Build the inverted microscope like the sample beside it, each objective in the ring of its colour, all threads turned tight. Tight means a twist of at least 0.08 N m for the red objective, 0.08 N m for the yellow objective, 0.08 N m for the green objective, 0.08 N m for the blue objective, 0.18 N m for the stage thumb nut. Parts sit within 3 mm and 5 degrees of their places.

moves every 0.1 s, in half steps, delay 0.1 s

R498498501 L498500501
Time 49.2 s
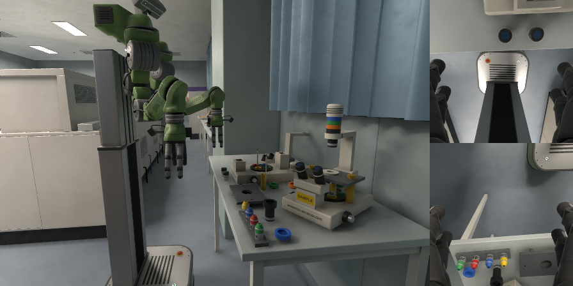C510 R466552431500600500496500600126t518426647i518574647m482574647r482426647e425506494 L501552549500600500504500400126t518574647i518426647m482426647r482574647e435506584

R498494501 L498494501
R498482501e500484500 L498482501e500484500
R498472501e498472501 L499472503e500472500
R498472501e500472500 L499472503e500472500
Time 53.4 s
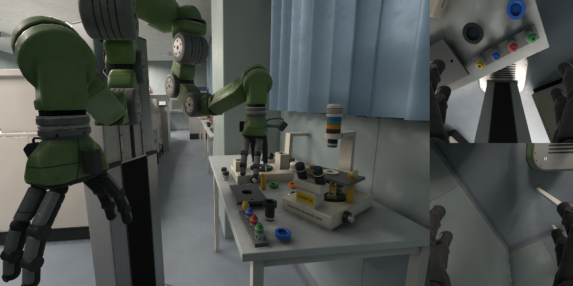C510 R449548324500600500538500592126t518426647i518574647m482574647r482426647e437501398 L529547417500600500462500408126t518574647i518426647m482426647r482574647e483501476

L500542468500432500500t500488500i500512500m500512500r500488500
L501544464499414498500t500490500i500511500m500511500r500489500
L501540466499402498500t500493500i500511500m500511500r500489500
L501538470497398499500t500495500i500511500m500511500r500489500
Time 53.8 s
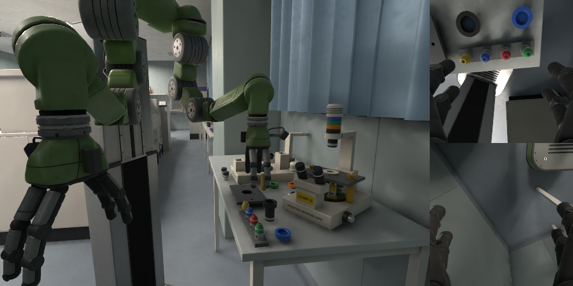C510 R449547324500600500538500592126t518426647i518574647m482574647r482426647e437501398 L529554412500600501498501400109t518563647i518437647m482437647r482563647e486507472

L499536473497398499500t500495500i500511500m500511500r500489500
L499536473498398501500t500494500i500511500m500511500r500489500
L501536470498398501500t500493500i500511500m500511500r500489500
L501538470500400500500t500492500i500511500m500511500r500489500
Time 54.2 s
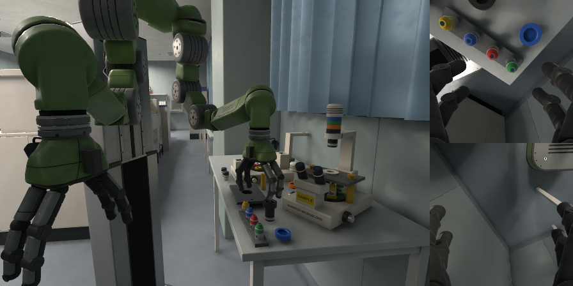C510 R449548324500600500538500592126t518426647i518574647m482574647r482426647e437501398 L530564404500600500572500431086t518554647i518452647m482452647r482548647e488513467

L500544475500404500500t500491500i500512500m500512500r500488500
L499548479497412499500t500491500i500512500m500512500r500488500
L498546488497432499500t500491500i500512500m500512500r500488500
L499536496499456498500t500490500i500513500m500512500r500487500
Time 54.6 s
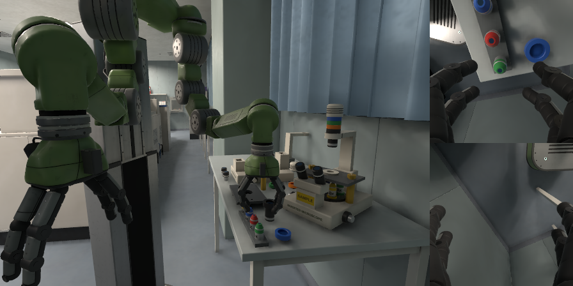C510 R449548324500600500538500592126t518426647i518574647m482574647r482426647e437501398 L530573398500600500600500493061t518543647i518466647m482466647r482534647e490517463

L498520501500478500500t500488500i500513500m500513500r500487500
L499506503t500488500i500506500m500506500r500494500
Lt500487500i500506500m500506500r500494500
Lt500490499i500502499m500502499r500498499
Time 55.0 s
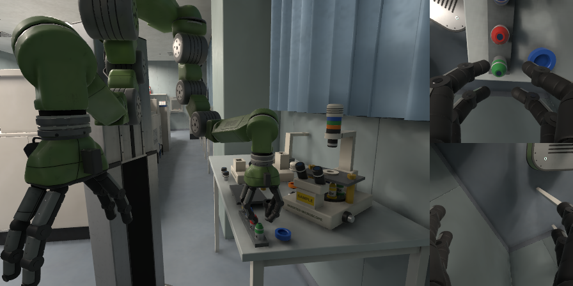C510 R449548324500600500538500592126t518426647i518574647m482574647r482426647e437501398 L530578397500600500599500513034t518529647i518480647m482479647r482520647e490519462

Lt500488495i500521492m500521492r500479492
Lt500498500i500502500m500502500r500498500
Lt500495499i500507498m500507498r500493498
L497498505t500481492i500522487m500522487r500477487
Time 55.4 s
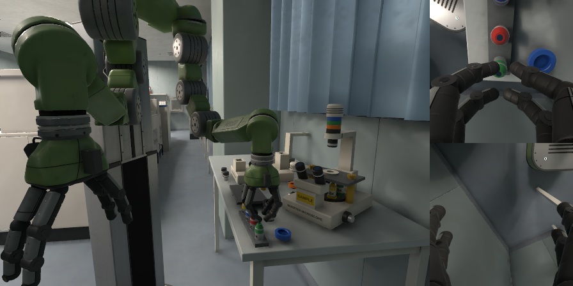C510 R449548324500600500538500592126t518426647i518574647m482574647r482426647e437501398 L530578397500600500599500513009t518517644i518492643m482491643r482508643e490519463

Lt500500501i500494502m500494502r500506502
L499498503t500506503
hold
hold
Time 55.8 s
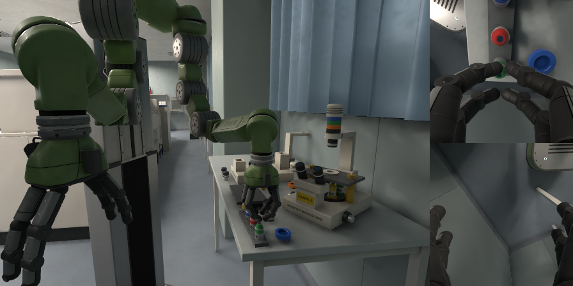C510 R449548324500600500538500592126t518426647i518574647m482574647r482426647e437501398 L530578397500600500599500513008t518514645i518490645m482488645r482511645e490519463

L496518499
L493538498
L494548500
L498544501
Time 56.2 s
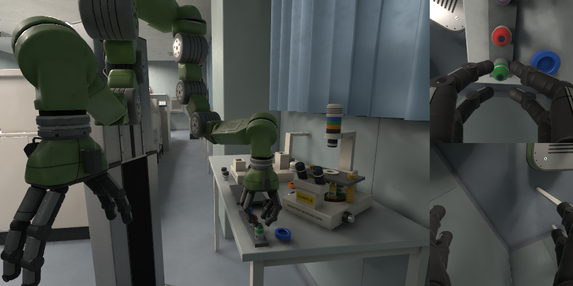C510 R449548324500600500538500592126t518426647i518574647m482574647r482426647e437501398 L529582397500600501599500513018t518517646i518483647m482483647r482517647e490520463

L499528503
hold
hold
hold
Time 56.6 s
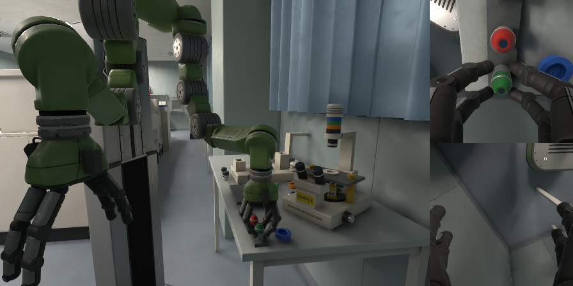C510 R449548324500600500538500592126t518426647i518574647m482574647r482426647e437501398 L529589397500600501599500513018t518517646i518483647m482483647r482517647e490521462

Lt500496500i500505500m500505500r500495500
hold
Lt500496500i500505500m500505500r500495500
Lt500496500i500505500m500505500r500495500
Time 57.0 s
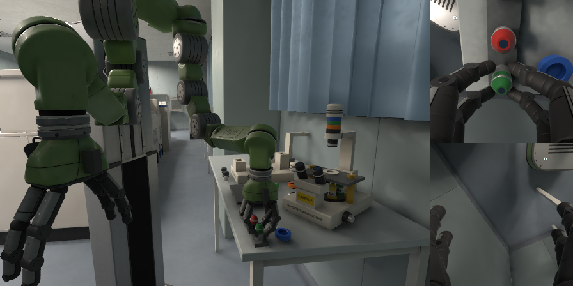C510 R449548324500600500538500592126t518426647i518574647m482574647r482426647e437501398 L529589397500600500599500513012t518514646i518486647m482486647r482514647e490521463

Lt500496500i500505500m500505500r500495500
Lt500496500i500505500m500505500r500495500
Lt500496500i500506500m500506500r500494500
Lt500496501
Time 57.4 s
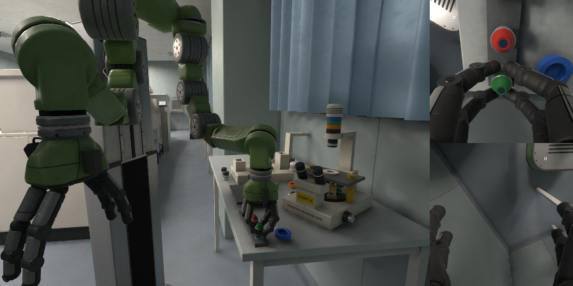C510 R449548324500600500538500592126t518426647i518574647m482574647r482426647e437501398 L529589397500600500599500513003t518510646i518491647m482491647r482509647e490521463

Lt500497500i500502499m500502499r500498499
Lt500493497i500511495m500512495r500488495
Lt500486493i500520489m500521489r500479489
Lt500482491i500527485m500527485r500473485
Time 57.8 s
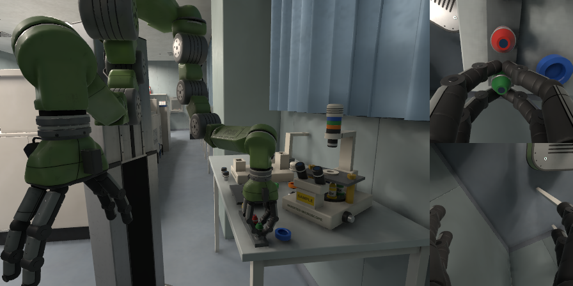C510 R449548324500600500538500592126t518426647i518574647m482574647r482426647e437501398 L529589397500600500599500513000t518507647i518494647m482493647r482507647e490521463

Lt500483491
L499486503
L501466504500498500500
L509444520500490500500
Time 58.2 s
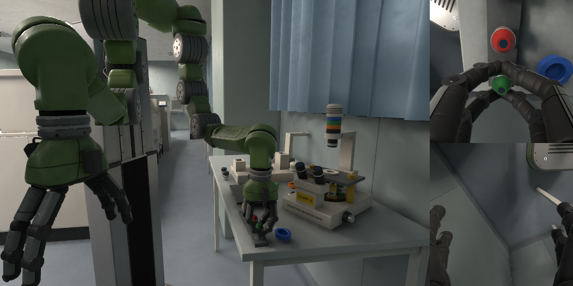C510 R449548324500600500538500592126t518426647i518574647m482574647r482426647e437501398 L529588397500600500599500513000t519505646i518495647m482495647r482505647e489521463

L524428547503476501500
L536424572505462503500
L545428591507450502500
L546438603507440502500
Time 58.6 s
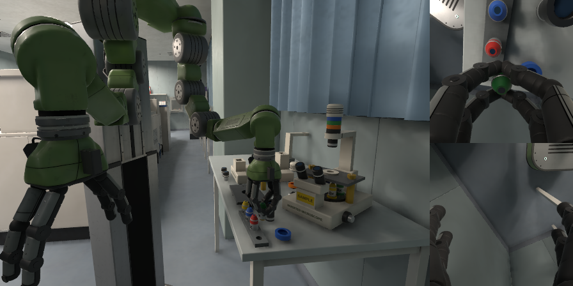C510 R449548323500600500538500592126t518426647i518574647m482574647r482426647e437501398 L532576403499600501597500525000t519505646i518495647m482495647r482505647e489519467

L546446609507432502500
L542454615508426499500
L537464620510422499500
L531476625509416497500
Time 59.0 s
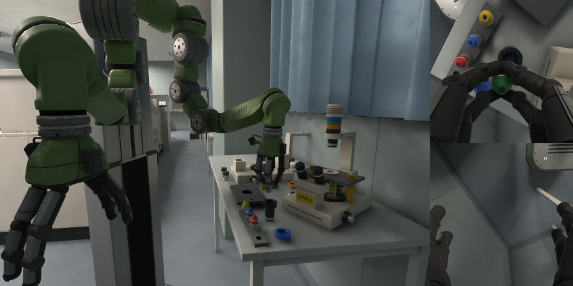C510 R449548324500600500538500592126t518426647i518574647m482574647r482426647e437501398 L543563427497600504572500569000t519505646i518495647m482495647r482505647e489517475

L523486627509412497500
L515496630507410496500
L510502632507408496500
L503508632506406494500
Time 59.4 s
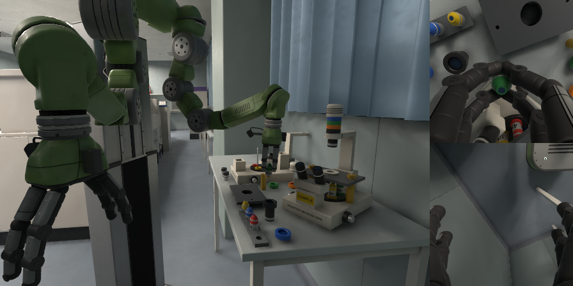C510 R449548324500600500538500592126t518426647i518574647m482574647r482426647e437501398 L548559453496600506518495598000t519505646i518495647m482495647r482505647e485517482

L501508632508404493500
L499504631506406494500
L497500632506408494500
L498496633504412494500
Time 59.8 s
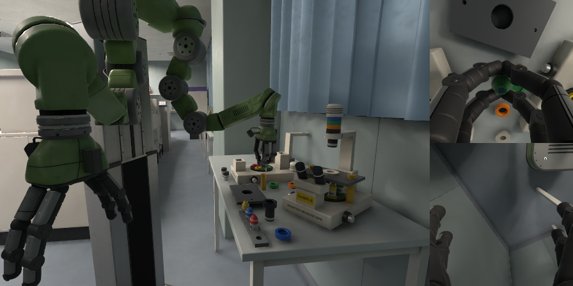C510 R449547324500600500538500592126t518426647i518574647m482574647r482426647e437501398 L549560480496600506453492588000t519505646i518495647m482495647r482505647e479520487

L498492633504416492500
L501490632502420493500
L507490630501424496500
L521494628501430496500
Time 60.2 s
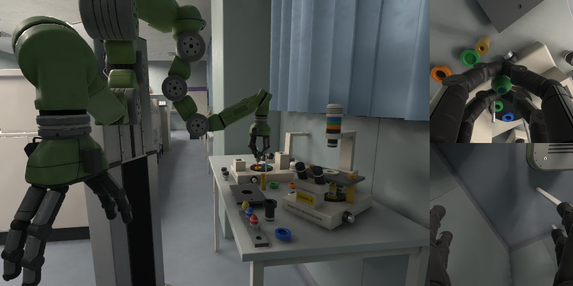C510 R449547324500600500538500592126t518426647i518574647m482574647r482426647e437501398 L549559504497600505414495551000t519505646i518495647m482495647r482505647e480522488

L537502620501438496500
L557522597499448496500
L574546560497460497500
L569556526498474494500
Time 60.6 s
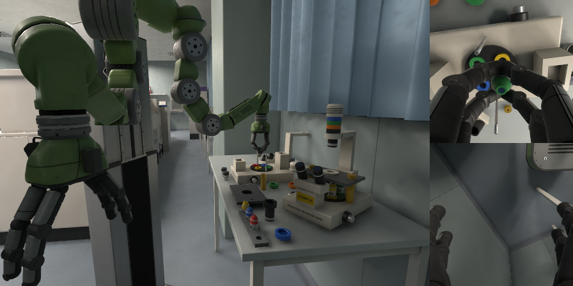C510 R449547324500600500538500592126t518426647i518574647m482574647r482426647e437501398 L555559529498600502400498505000t519505646i518495647m482495647r482505647e493523497

L544552506499488496500
L516534499499496496500
L501514497
hold
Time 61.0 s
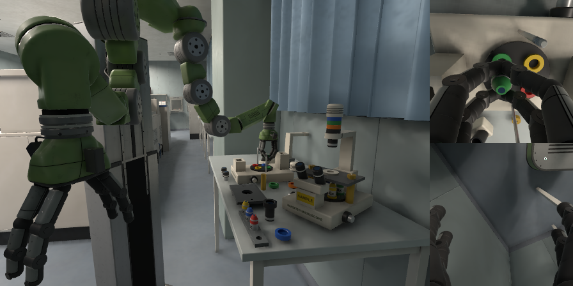C510 R449547324500600500538500592126t518426647i518574647m482574647r482426647e437501398 L567570534499600499401499489000t519505646i518495647m482495647r482505647e500524500

hold
hold
hold
hold
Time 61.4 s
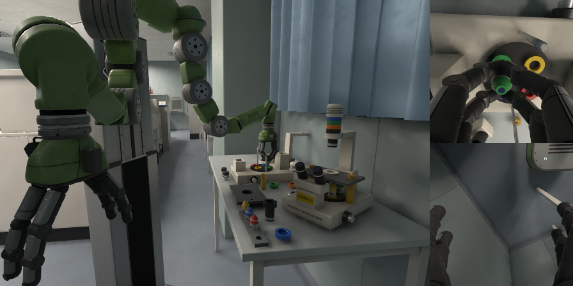C510 R449547324500600500538500592126t518426647i518574647m482574647r482426647e437501398 L567571534500600499401500489000t519505646i518495647m482495647r482505647e500525500

L499500498
hold
hold
L497496499
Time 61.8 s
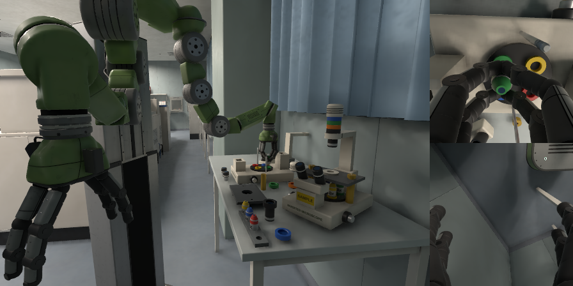C510 R449547324500600500538500592126t518426647i518574647m482574647r482426647e437501398 L567572534500600499401500489000t519505646i518495647m482495647r482505647e500525500

hold
L497500499
L497508497
L496514495497500499500
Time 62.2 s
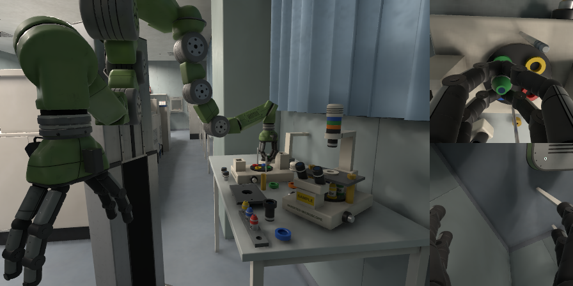C510 R449547324500600500538500592126t518426647i518574647m482574647r482426647e437501398 L567572534500600499401500489000t519505646i518495647m482495647r482505647e500525500

L497514497
L497510499
L498508501502500499500
L498504501504500501500
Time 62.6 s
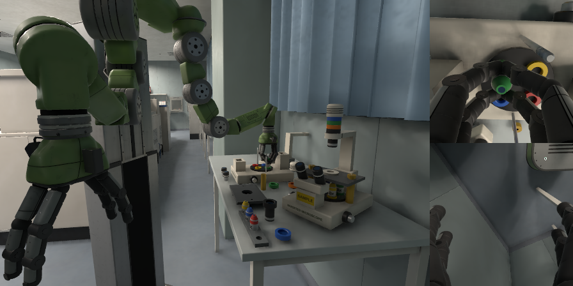C510 R449547324500600500538500592126t518426647i518574647m482574647r482426647e437501398 L567575533501600498401500489000t519505646i518495647m482495647r482505647e499525500

hold
L498502501
hold
hold
L498502501500548500500
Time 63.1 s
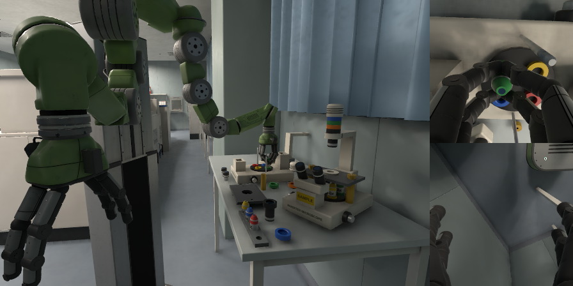C510 R449547324500600500538500592126t518426647i518574647m482574647r482426647e437501398 L567575533500600500401500489000t519505646i518495647m482495647r482505647e499525499

L499502503500598500500
L499502503500620500500
L499500503500620500500
L499500503500620500500
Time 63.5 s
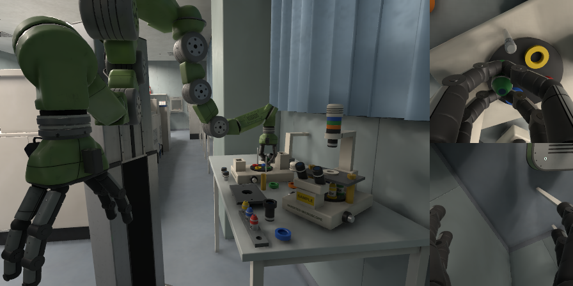C510 R449547324500600500538500592126t518426647i518574647m482574647r482426647e437501398 L567575533500600500410500544000t519505646i518495647m482495647r482505647e499525499

L499500503500620500500
L499498503502622499500
L499498503502622499500
L500498500500622500500
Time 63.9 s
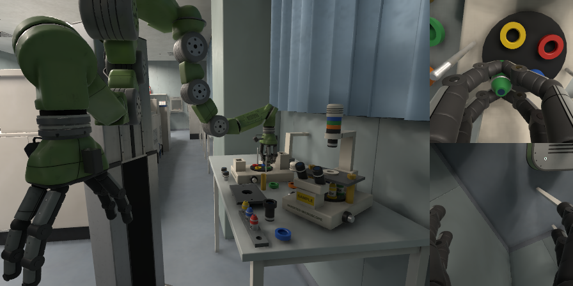C510 R449547324500600500538500592126t518426647i518574647m482574647r482426647e437501398 L567575533500600500476500597000t519505646i518495647m482495647r482505647e499524499

L500498500500620500500
L500498500500620500500
L497500499500622500500
L497500499499622498500
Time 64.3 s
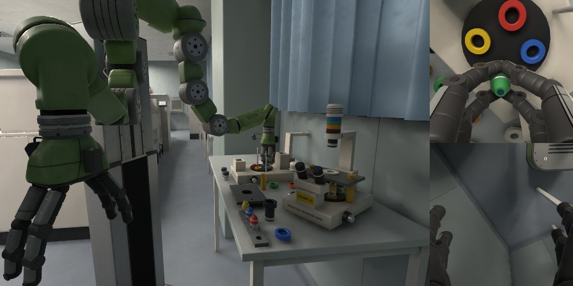C510 R449547324500600500538500593126t518426647i518574647m482574647r482426647e437501398 L567575533500600500559500581000t519505646i518495647m482495647r482505647e499523499

L497498499499622498500
L498498501500620500500
L496500501500620500500
L496498501502620499500
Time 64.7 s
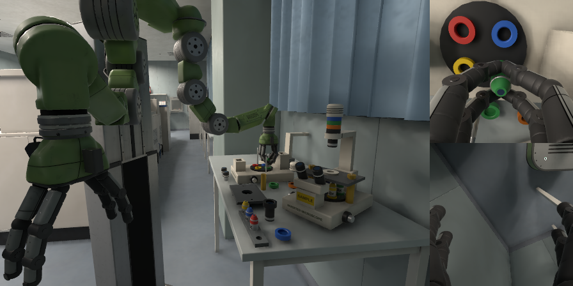C510 R449547324500600500538500592126t518426647i518574647m482574647r482426647e437501398 L567575533500600500600500505000t519505646i518495647m482495647r482505647e498522499

L496498501502620499500
L498498501500622500500
L498498501500622500500
L496500501500620500500
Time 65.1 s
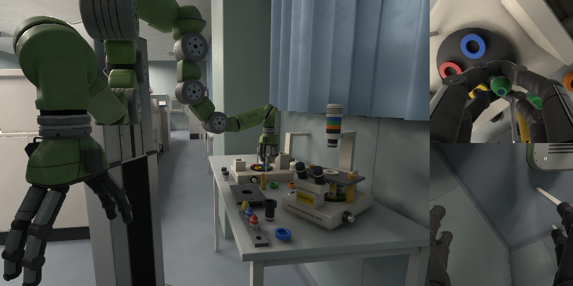C510 R449547324500600500538500592126t518426647i518574647m482574647r482426647e437501398 L567575533500600500568500427000t519505646i518495647m482495647r482505647e498520499

L498498501500612500500
L498498501500572500500
L498500501500528500500
hold
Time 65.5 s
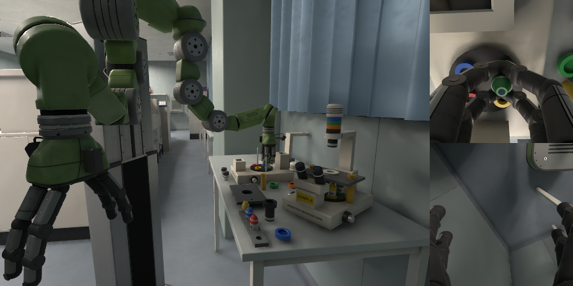C510 R449547324500600500538500592126t518426647i518574647m482574647r482426647e437501398 L567575533500600500504500400000t519505646i518495647m482495647r482505647e498519499

L498498501
L498496501500500500500t500484491i500525485r500475485
L499488504t500490494i500517490m500517490r500482490
L498478507499492498500t500500498i500502497m500502497r500497497
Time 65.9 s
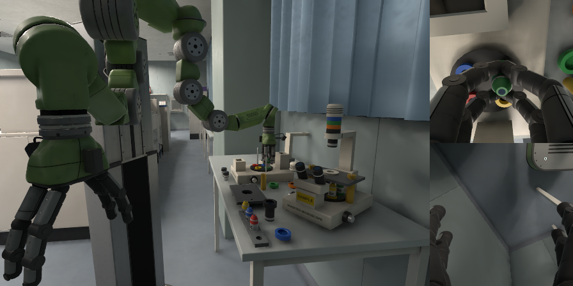C510 R449547324500600500538500592126t518426647i518574647m482574647r482426647e437501398 L567575533500600500499500400000t519505646i518495647m482495647r482505647e498519499

L498472507499452498500t500508500i500492500m500492500r500508499
L497472505500410500500t500508501i500490501m500491501r500508500
L499478503500386500500i500492501m500493501r500508501
L498488501500382500500
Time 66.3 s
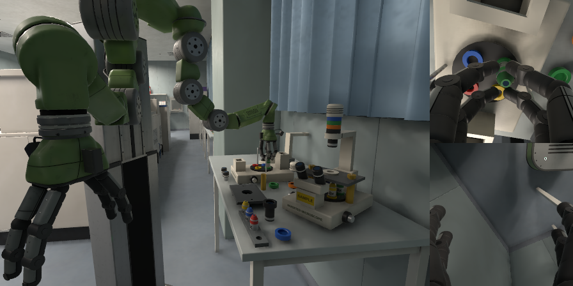C510 R449547324500600500538500592126t518426647i518574647m482574647r482426647e437501398 L567570534500600500541500409009t519513647i518488647m482488647r482512646e499518499

L499494498498382501500m500498500r500502500
L499496498498382501500
L498498501500382500500
L496500501500382500500
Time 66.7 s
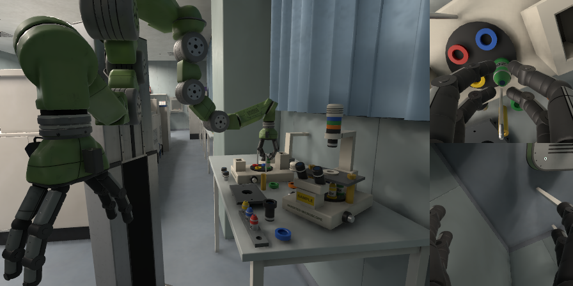C510 R449547324500600500538500592126t518426647i518574647m482574647r482426647e437501398 L567569534500600500596500472013t519515647i518486647m482486647r482515647e499519500

L498498501500382500500
L497498499500382500500
L497498499500382500500
L497500499500382500500
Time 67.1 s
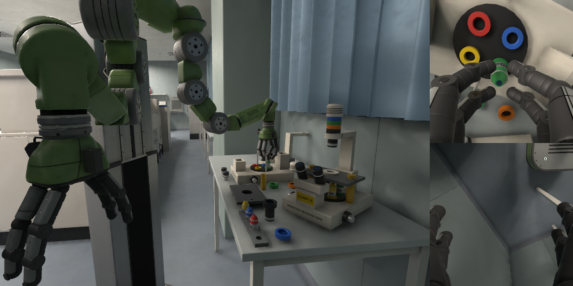C510 R449547324500600500538500592126t518426647i518574647m482574647r482426647e437501398 L567569534500600500584500554013t519515647i518486647m482486647r482515647e499521500

L498500501500380500500
L500498500500382500500
L498498501500382500500
L498498501498382501500
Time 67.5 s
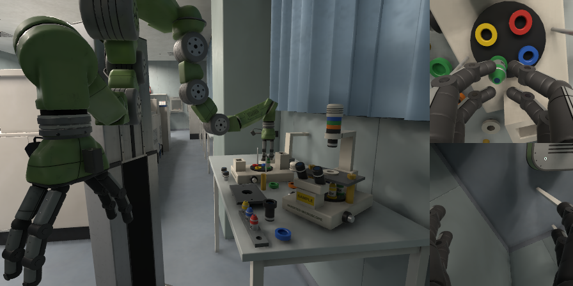C510 R449547324500600500538500592126t518426647i518574647m482574647r482426647e437501398 L567569534500600500514500599013t519515647i518486647m482486647r482515647e500523500

L498498501500382500500
L497500499500382500500
L497500499500382500500
L498500501500382500500
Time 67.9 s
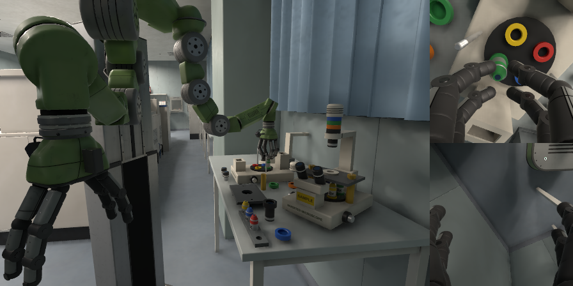C510 R449547324500600500538500592126t518426647i518574647m482574647r482426647e437501398 L567569534500600500434500575013t519515647i518486647m482486647r482515647e500524500

L498498501499382498500
L498498501499382498500
L498498501500380500500
L498498501500380500500
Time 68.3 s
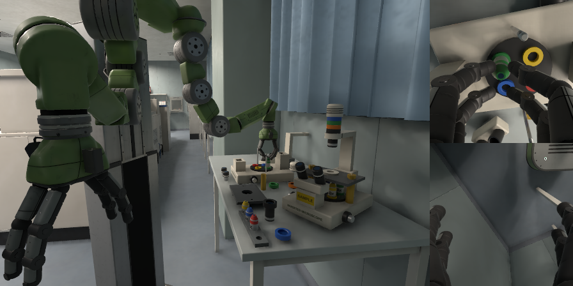C510 R449547324500600500538500592126t518426647i518574647m482574647r482426647e437501398 L567569534500600500400500499013t519515647i518486647m482486647r482515647e500525500

L497498499500382500500
L497498499500390500500
L499498498500430500500
L498500501500472500500
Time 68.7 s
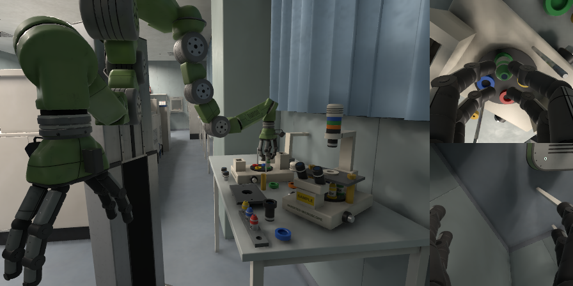C510 R449547324500600500538500592126t518426647i518574647m482574647r482426647e437501398 L567569534500600500426500432013t519515647i518486647m482486647r482515647e500525500

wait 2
L497498499
hold
L497504499t500494500i500505500m500505500r500495500
L498514501
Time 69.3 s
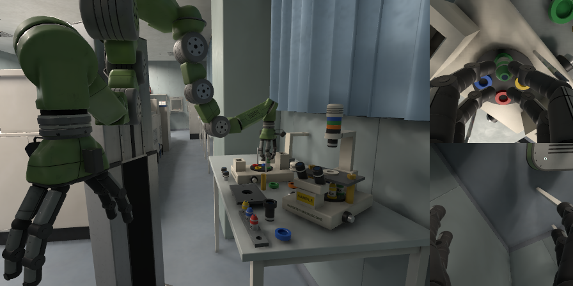C510 R449547324500600500538500592126t518426647i518574647m482574647r482426647e437501398 L567569534500600500435500424013t519515647i518486647m482486647r482515647e500525500

L499524498499500498500t500494500i500505500m500506500r500495500
L498526494t500494500i500505500m500506500r500495500
L496524493500506500500i500505500m500506500r500495500
L497516497500518500500i500505500r500495500
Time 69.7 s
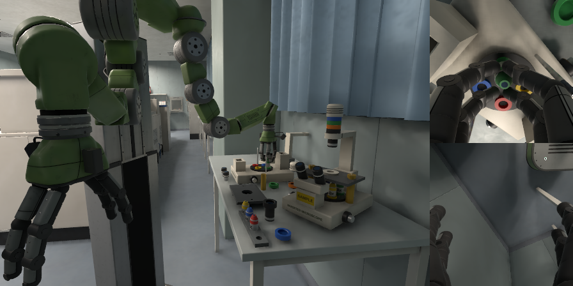C510 R449547324500600500538500592126t518426647i518574647m482574647r482426647e437501398 L567572534500600500435500424001t519508647i518491647m482491647r482510647e499526500

L498508501500544500500t499494497i500508496m500508496r500493497
L496502501500580500500t499492496i500511495m500510495r500490495
L498498501500606500500i500511495m500511495r500490495
L498498501502614499500t499488494i500517492m500516492r500484492
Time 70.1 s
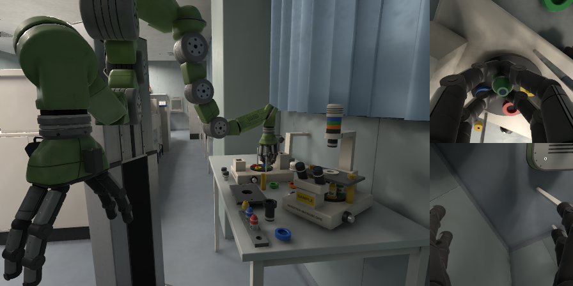C510 R449547324500600500538500592126t518426647i518574647m482574647r482426647e437501398 L567576533500600500420500441000t519505647i518493647m482495647r482507647e499526499

L498498501502616499500t500487494i500520490m500518491r500482491
L498498501500618500500t500486492i500522488m500520489r500480489
L499498503500618500500t500485492i500524487m500522488r500477488
L499498503500616500500t499483491i500526485m500524486r500475486
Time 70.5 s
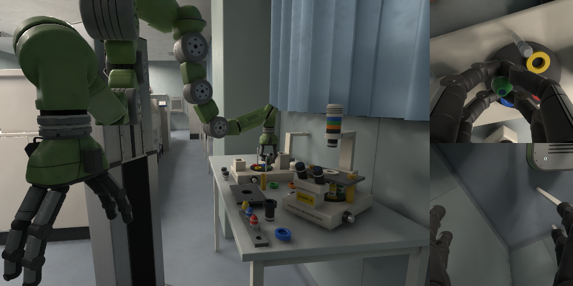C510 R449547324500600500538500592126t518426647i518574647m482574647r482426647e437501398 L567576533500600500402500519000t519504646i518493647m482496646r482506646e499526499

L499498503500616500500
L498498501500616500500
L498498501500616500500t499484491i500526486r500477487
L501498502500616500500i500525486e503502501
